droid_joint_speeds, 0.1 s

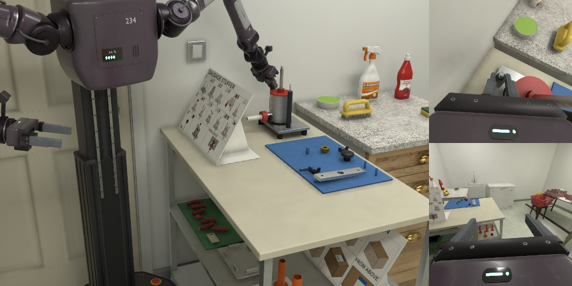R joints -14 118 -62 124 63 41 -113, 340 -282 336, 54 83 -14, 84 -53 12, 110. L joints 36 119 -126 84 3 -11 -8, -73 819 185, -10 64 -76, 99 16 0, 20. Torso joints 908. Base. Camera 1532 -673 821, -74 54 -39, 59 81 0

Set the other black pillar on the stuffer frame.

[0.00, 0.00, 0.00, 0.00, 0.00, 0.00, 0.00, 0.00, 0.00, 0.00, 0.00, 0.00, 0.00, 0.00, 0.00, 0.67, 0.000, 0.000, 0.000, 0.00]
